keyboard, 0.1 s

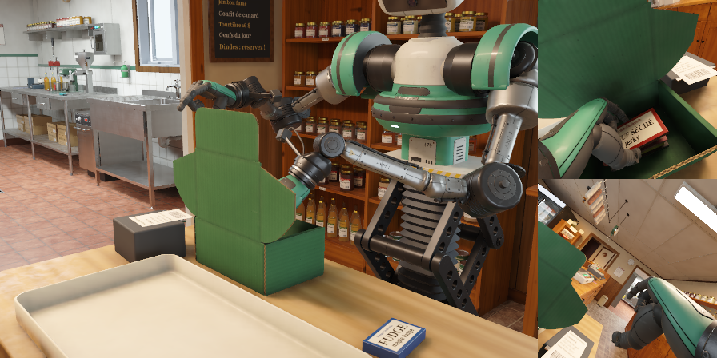R -170 132 1169, -51 65 -57, -43 -76 -48, 44, tips 15 6 124, 15 87 126, 6 43 74, -10 41 66, -21 39 59. L -20 338 972, -22 94 25, 75 1 66, 33, tips 15 -13 124, 15 -78 125, 6 -45 63, -10 -42 56, -22 -42 51. Base. Camera 403, 0 22 97, 100 0 0

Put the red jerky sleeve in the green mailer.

L> a1 f1 s1 x15
